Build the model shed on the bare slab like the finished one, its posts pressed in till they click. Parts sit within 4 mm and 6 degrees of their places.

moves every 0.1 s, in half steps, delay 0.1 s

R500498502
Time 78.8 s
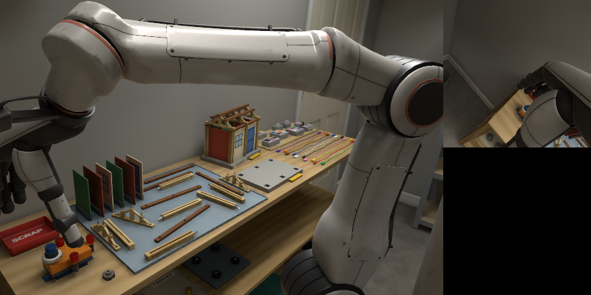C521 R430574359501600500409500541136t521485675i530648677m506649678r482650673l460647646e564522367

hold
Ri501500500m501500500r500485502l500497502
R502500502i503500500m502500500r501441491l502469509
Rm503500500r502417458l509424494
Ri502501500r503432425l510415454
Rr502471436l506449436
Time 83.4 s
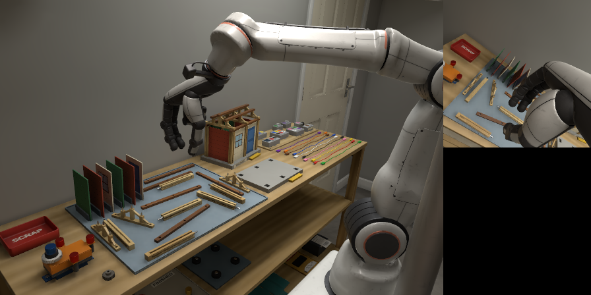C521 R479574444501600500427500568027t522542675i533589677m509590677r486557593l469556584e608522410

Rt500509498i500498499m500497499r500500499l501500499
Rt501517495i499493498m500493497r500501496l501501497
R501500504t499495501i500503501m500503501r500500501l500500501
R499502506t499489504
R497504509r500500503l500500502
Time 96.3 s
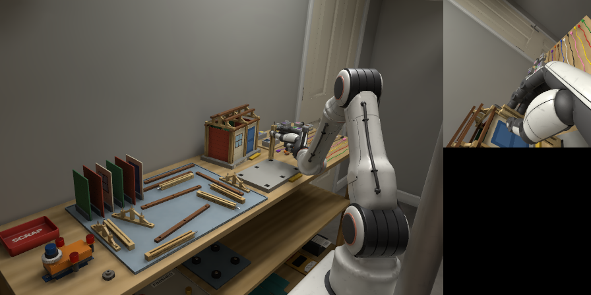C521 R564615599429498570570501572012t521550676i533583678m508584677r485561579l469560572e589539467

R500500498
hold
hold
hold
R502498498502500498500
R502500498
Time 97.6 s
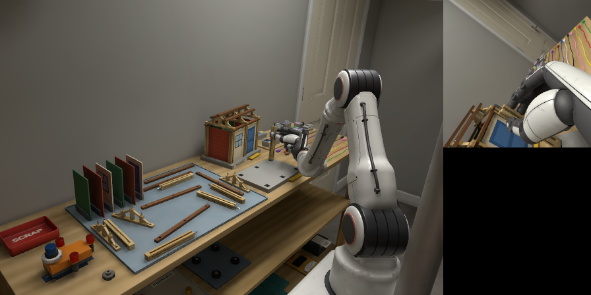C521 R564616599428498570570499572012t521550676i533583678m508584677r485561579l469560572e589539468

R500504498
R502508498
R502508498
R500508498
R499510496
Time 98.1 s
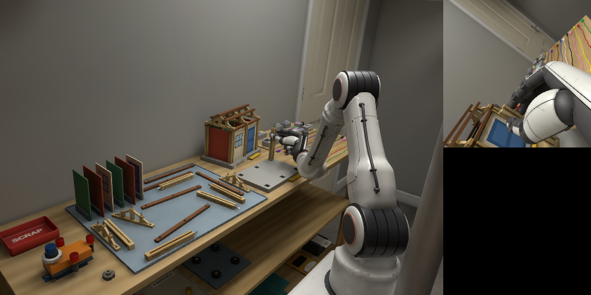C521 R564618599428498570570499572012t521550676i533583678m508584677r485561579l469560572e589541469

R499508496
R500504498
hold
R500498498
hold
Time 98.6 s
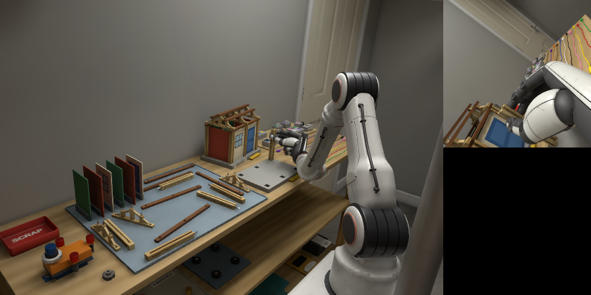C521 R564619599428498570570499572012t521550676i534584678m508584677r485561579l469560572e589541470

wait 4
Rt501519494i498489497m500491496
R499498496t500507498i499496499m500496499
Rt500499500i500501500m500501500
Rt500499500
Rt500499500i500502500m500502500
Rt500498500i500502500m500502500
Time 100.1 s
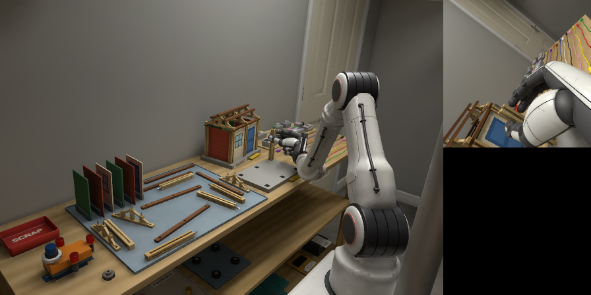C521 R564619599428499570570499572029t521542676i534592678m509592678r486558588l469556579e589541470

R502496498r500501505l500500502
R503494495t500499500r500500503l500500502
R510490488r500500503l501500502
R515486481l501500502
R516480463r500499502l501500502
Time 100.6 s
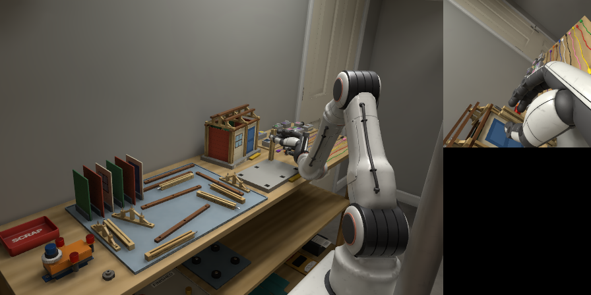C521 R566617596428499570570499572030t521541676i534592678m509592678r486558593l469556582e590540468

R515478445l500500502
R501482421
R484490401l501499501
R466496388
R457500383502498500500
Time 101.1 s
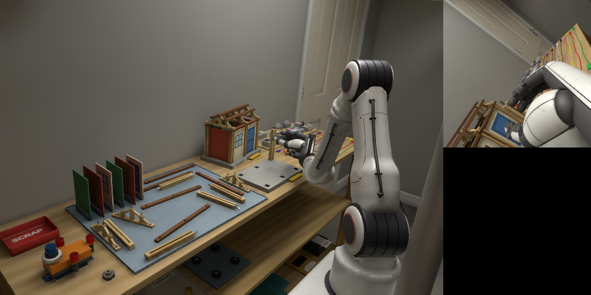C521 R564614575429499570570499571030t521541676i534592678m509592678r486557594l470555584e589531454

R460502403507486493500
R466502430514472484500
R474502454519462479500
R478502463522458476500
R478502467524456474500
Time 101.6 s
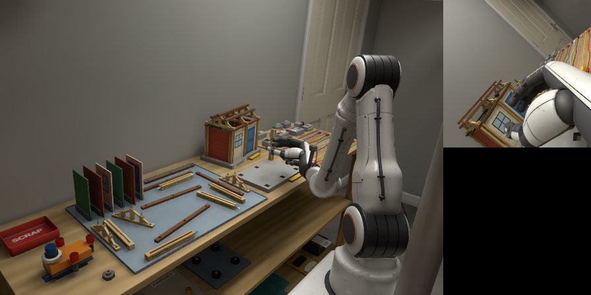C521 R554615556415505553551481584030t521541676i534592678m509592678r486557594l470555584e592529452

R477502469526456473500
R475500472528454473500
R473500474530452471500
R472500474534450470500
R470500477534450470500
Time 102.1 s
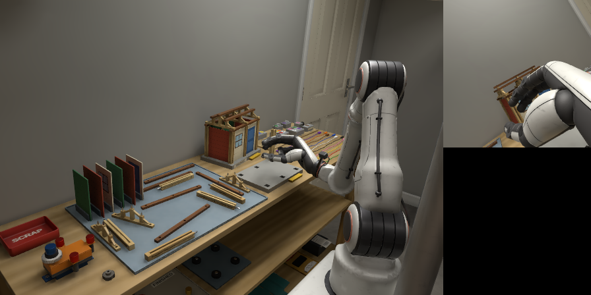C521 R546616546404522517504450586030t521541676i534592678m509592678r486557594l470555584e599533458

R468502477535448468500
R466500479536448470500
R464502479536450470500
R463502482536450472500
R459502482536448472500
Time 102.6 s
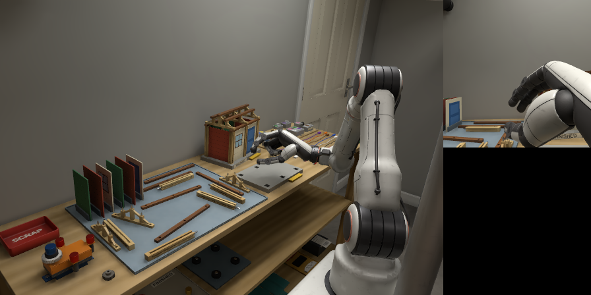C521 R536618539416552483447432551030t521541676i534592678m509592678r486557594l470555584e598537464

R457502483536450472500
R454502481536450472500
R452502481538450472500
R451504484538450472500
R451506484536450472500
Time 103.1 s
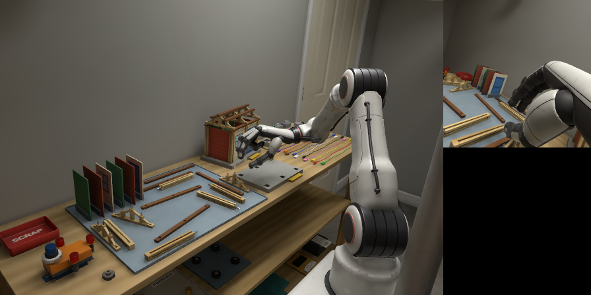C521 R526621534443578473419441502030t521541676i534592678m509592678r486557594l470555584e590539467

R449508484536452472500
R445510483536450472500
R443512483536452470500
R439518484536452470500
R439522484534456472500
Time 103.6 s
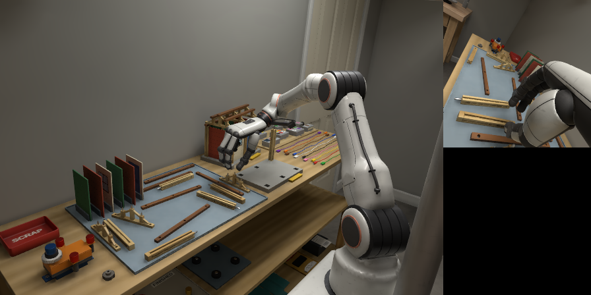C521 R511627531483598486420478444030t521541676i534592678m509592678r486557594l470555584e576541468

R443530487530462475500
R450534490523470480500
R460540492516480485500
R475538494509490492500
R489532496
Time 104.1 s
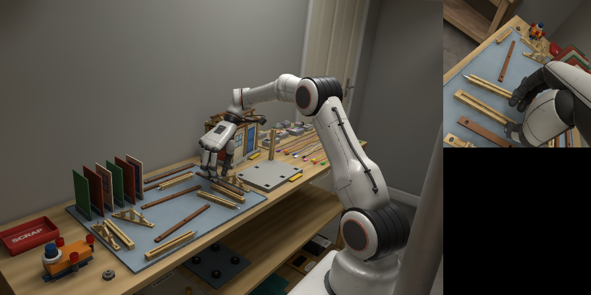C521 R500637530501600500432501427030t521541676i534592678m509592678r486557594l470555584e564546468

R500520498
R500510500
hold
hold
hold
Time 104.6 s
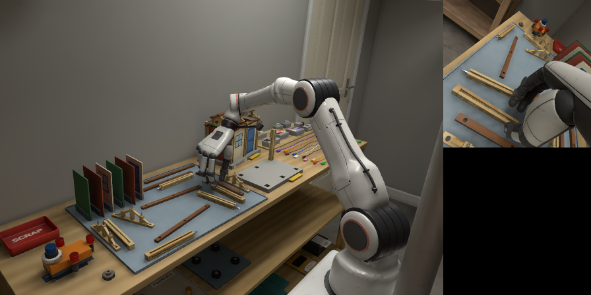C521 R500640530500600500432500427030t521541676i534592678m509592678r486557594l470555584e563546469

R502498498
hold
R502502500
R504508499
R504516499
R504526499
R502528500
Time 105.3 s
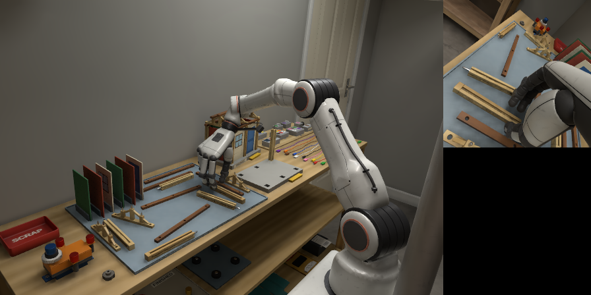C521 R501644530500600500432500427030t521541676i534592678m509592678r486557594l470555584e563547470

R502520498
R502508498
hold
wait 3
R502498502
hold
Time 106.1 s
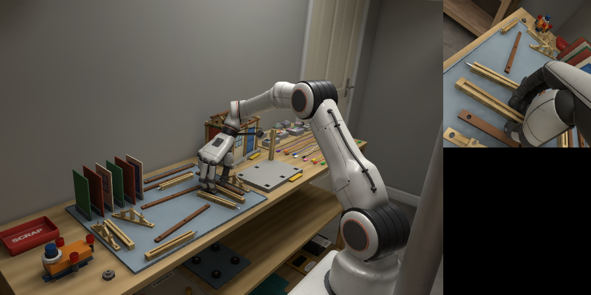C521 R501646530500600500432500427030t521541676i534592678m509592678r486557594l470555584e563548470

hold
hold
Rt501504500i500494500m500495500
hold
Rt500504500i500494500m500495500
Rt500503500i500494499m500495500
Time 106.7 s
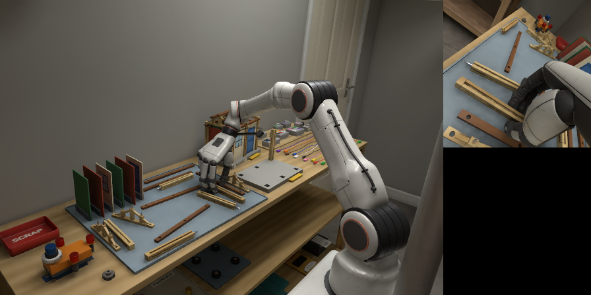C521 R501646531500600500432500427021t521545676i534586678m509587678r486557594l470555584e563548470

Rt500503500i500494499m500495500
Rt500503500i500495500m500495500
Rt500499500i500501500m500495500
Rt500504499i499499499m500498499
Rt501515496i498494498m499495497r500501496l500501498
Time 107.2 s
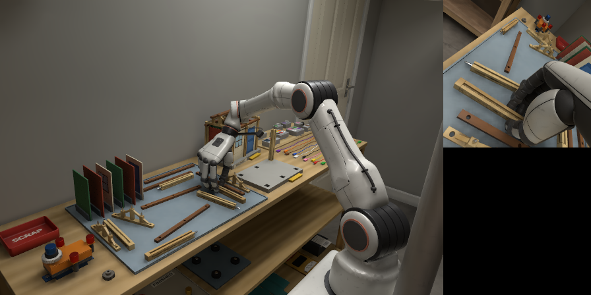C521 R501646531500600500432500427016t521545677i534583678m509582678r486557594l470555584e563548470

Rt502525492i498489496m499491495r500500496l501500496
Rt503526491i498487496m499488494r500500496l501501496
Rt503526491i498486495m499487494r500500496l501501496
Rr500500496l501501496
Rr500501496
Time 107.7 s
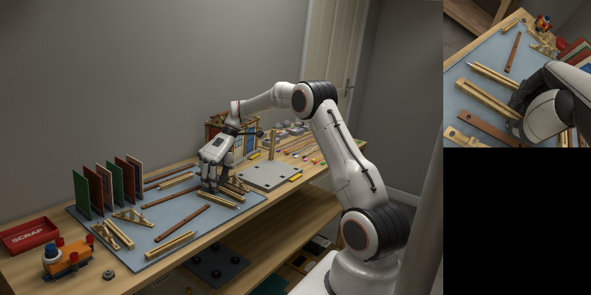C521 R501646531500600500432500427012t521548676i534582678m509582678r486557587l470557578e563548471

Rr500501496l500501497
hold
R502494498r500501496l500501497
R502484498
R502470498r499501497l500501498
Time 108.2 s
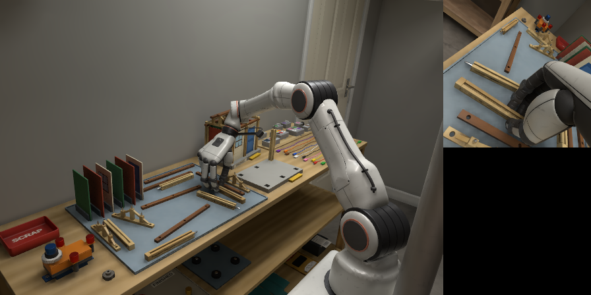C521 R501646531500600500432500427012t521548676i534582678m508582678r486558582l470558574e563548470

R496464501498506498500
R486468504493524495500r499502498l500501499
R477474506487540492500
R471472507480552489500
R466468505474558490500
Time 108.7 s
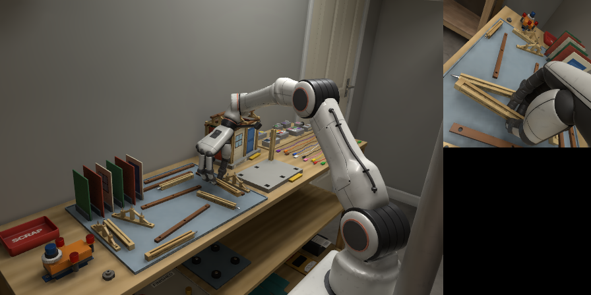C521 R497637531505599489415498448012t521548676i534582678m508582678r485560580l469559572e563547470

R464464504472562490500
R464464504468564489500
R464464502464562490500
R466464501462560492500
R468464501460560492500
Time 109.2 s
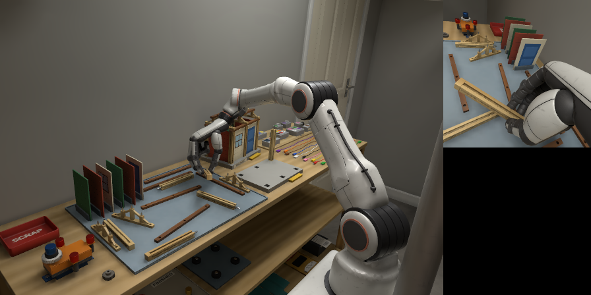C521 R486627531499590456400501504012t521548676i534582678m508582678r485560580l469559572e563548471

R470464503458558493500
R470464505454556493500
R474464504452554494500
R477466508450554492500
R481468509450552492500
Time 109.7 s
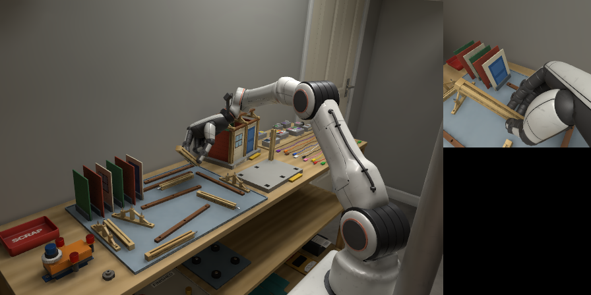C521 R477616531474564427415521549012t521548676i534582678m508582678r485560580l469559572e565548472

R485470510448548492500
R490470514446548493500
R493472517446546493500
R499474520444544493500
R504478522442542493500
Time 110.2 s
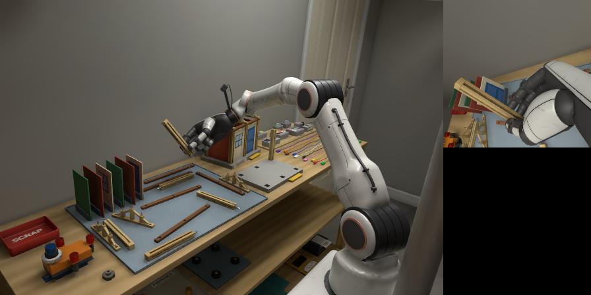C521 R473608535446530422440552561012t521548676i534582678m508582678r485560580l469559572e568547472

R508482523440540493500
R512484524440540493500
R518486525438538494500
R522490525441536495500
R527494526439536496500
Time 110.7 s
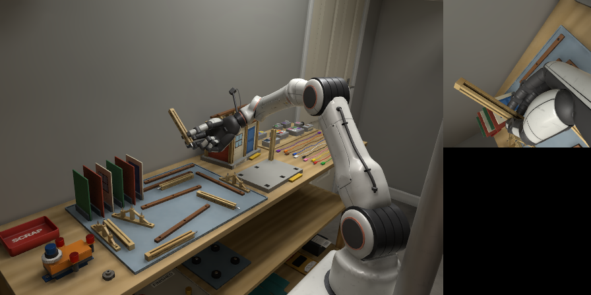C521 R475601543419492442463584539012t521548676i534582678m508582678r485560580l469559572e572545471

R532496525439532496500
R536500525437530496500
R540504524435530496500
R546506521433530499500
R550506518435528500500
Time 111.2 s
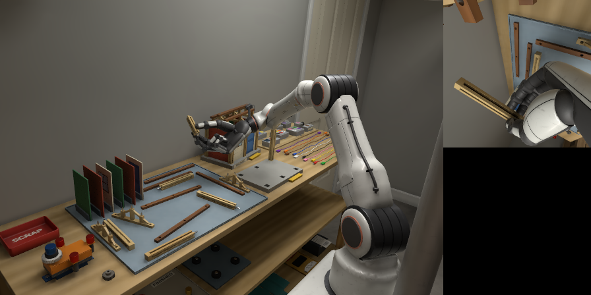C521 R484601553406470483471595492012t521548676i534582678m508582678r485560580l469559572e578543470

R551510516435526500500
R557512515434526503500
R560512510434526505500
R564514506434524505500
R565514502434522507500
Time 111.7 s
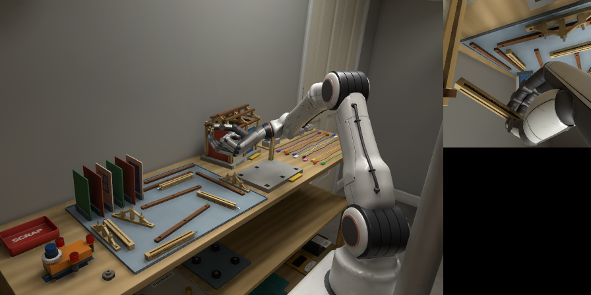C521 R501605559409471531458570442012t521548676i534582678m508582678r485560580l469559572e584540468

R569514499433522509500
R568512493435520511500
R567512489437518512500t502525491i497486495m500488495r500501499
R563508488443518513500
R555506487451514512500
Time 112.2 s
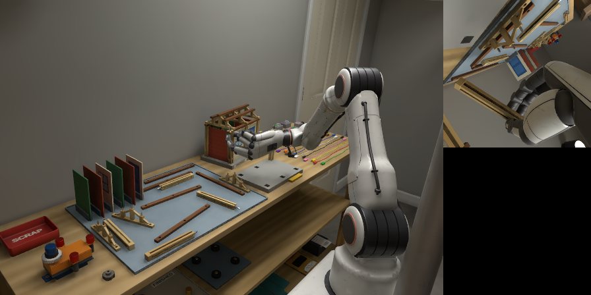C521 R520609559421491561439521424012t521548676i533581678m509582678r486561579l469559572e591537465

R543506489463510512500
R529506491475508508500
R515506495486504504500
R506506497
R502506498
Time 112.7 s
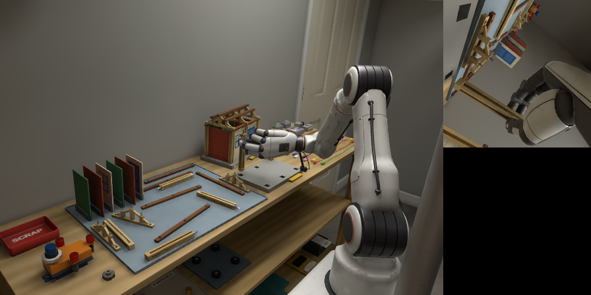C521 R527612558425500566434501425012t521548676i533581678m510582678r486561579l469559572e594537464

R500500498500500500500
R500498498
hold
hold
R500502498
R500508498500498500500
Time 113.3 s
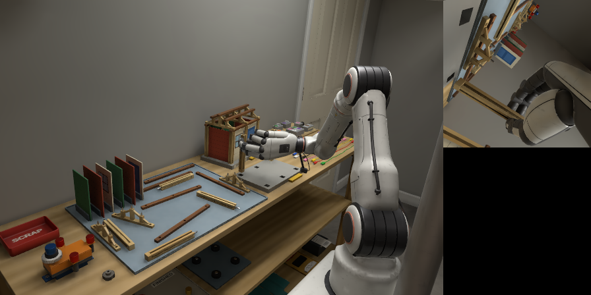C521 R527613558425500566434500425012t521548676i533581678m510582678r486561579l469559572e594537464

R500510498
R500510500498498500500
R500506498
R500504498
hold
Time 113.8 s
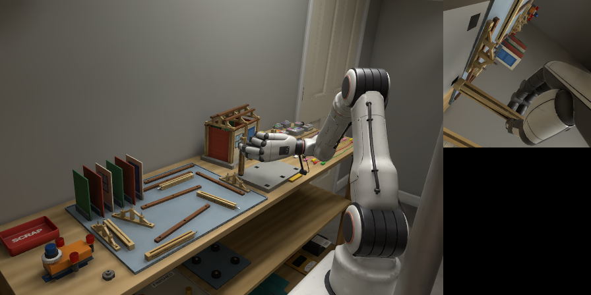C521 R527615558424500565435500424012t521548676i533581678m510582678r486561579l469559572e594538466

hold
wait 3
R502502498
R502506498
R500510498
R500510498
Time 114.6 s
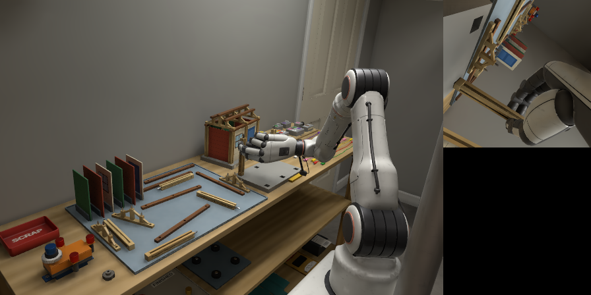C521 R527617558424500565435500424012t521548676i533581678m510582678r486561579l469559572e594539467

R500510498
R502510498
R500508498
hold
R500498498
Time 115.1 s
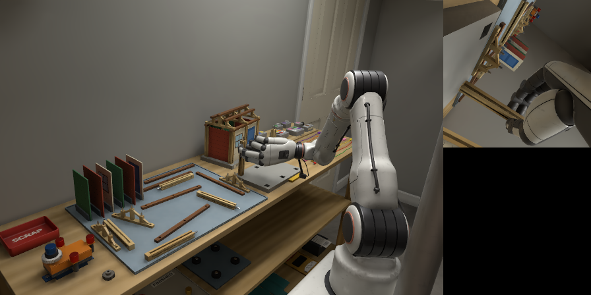C521 R527619558424500565435500424012t521548676i533581678m510582678r486561579l469559572e594540469

hold
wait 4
Rt502515496i499492497m499492497
Rt500503499i500499499m500499499
Rt500499500i500501500m500501500
Rt500499500i500501500m500502500
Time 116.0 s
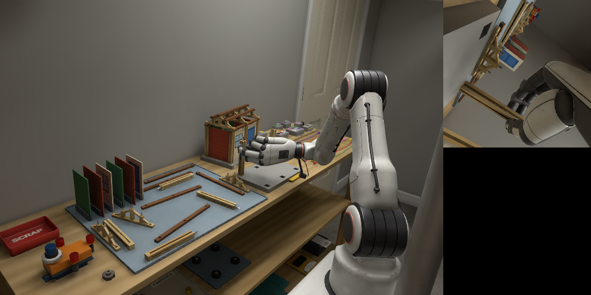C521 R527619558424500565435500424015t521547676i533583678m510583678r486561579l469559572e594540468

Rt500499500i500502500m500502500
Rt500498500i500502500m500502500
Rt500493500i500509500m500508500r500498503l501498503
Rt501494500i500508500r500499505l500498505
Rt501497500i500505500r500496507l501496505
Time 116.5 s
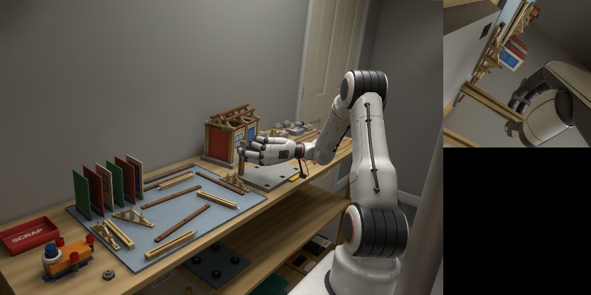C521 R527619558424500565435500424029t521540676i533591678m509591678r486559582l469558575e594540468

Rr500498508l501498506
R502498498t500501500r500500506l501500505
R503496495r500501505l501500505
R507492493r500500503
R514486486r500500503l500500502
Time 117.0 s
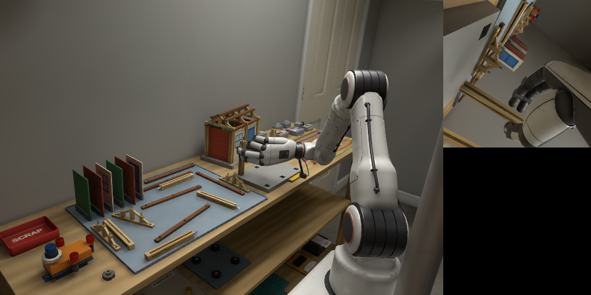C521 R528618558424500565435500424030t521541676i533592678m509592678r486558592l470555583e594539468

R520482476502498500500r500499502l500500502
R523480466507492495500
R518480461515482490500
R509484458524470484500
R500492460531460479500
